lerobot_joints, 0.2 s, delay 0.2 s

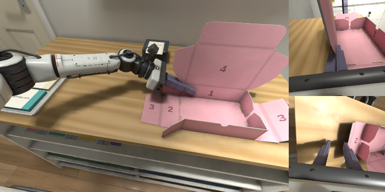R joints 60 70 -41 77 -77 105 -173, 446 -425 44, -1 46 -89, -3 89 46, 40. L joints 81 28 -95 80 -28 37 -75, 515 -98 36, -2 -93 -37, -100 -1 7, 1. Torso joints 214. Base. Head 10 48. Camera 147 14 382, 66 12 -74, 17 -98 0
{"right_j1.pos": 59.6, "right_j2.pos": 69.9, "right_j3.pos": -41.1, "right_j4.pos": 77.4, "right_j5.pos": -76.5, "right_j6.pos": 105.2, "right_j7.pos": -172.8, "right_grip.pos": 31, "left_j1.pos": 80.6, "left_j2.pos": 27.7, "left_j3.pos": -95.3, "left_j4.pos": 80.5, "left_j5.pos": -28.5, "left_j6.pos": 37.2, "left_j7.pos": -74.8, "left_grip.pos": 1, "t1.pos": 214.3, "forward.pos": 0.0, "left.pos": 0.0, "turn_left.pos": 0.0, "pan.pos": 10.0, "tilt.pos": 47.9}

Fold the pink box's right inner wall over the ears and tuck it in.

{"right_j1.pos": 50.6, "right_j2.pos": 66.3, "right_j3.pos": -29.4, "right_j4.pos": 77.5, "right_j5.pos": -75.8, "right_j6.pos": 107.0, "right_j7.pos": -170.8, "right_grip.pos": 31, "left_j1.pos": 80.8, "left_j2.pos": 27.4, "left_j3.pos": -95.5, "left_j4.pos": 80.4, "left_j5.pos": -28.6, "left_j6.pos": 37.1, "left_j7.pos": -74.6, "left_grip.pos": 0, "t1.pos": 213.1, "forward.pos": 0.0, "left.pos": 0.0, "turn_left.pos": 0.0, "pan.pos": 9.8, "tilt.pos": 47.7}
